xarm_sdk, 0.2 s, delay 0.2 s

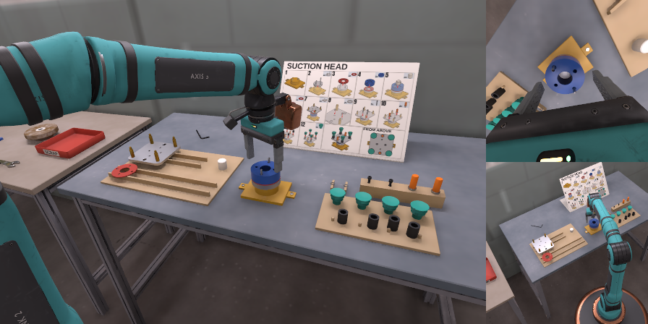R 619 -83 921, 1 -1 -100, 23 97 0, 94. Camera 60 -453 1315, 68 53 -51, 58 -81 -8
arm.set_servo_cartesian([619.1, -82.8, 921.3, -179.8, 0.4, 166.5])
arm.set_gripper_position(729)

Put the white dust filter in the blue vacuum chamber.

arm.set_servo_cartesian([634.8, 17.2, 941.3, -179.8, 0.3, 166.5])
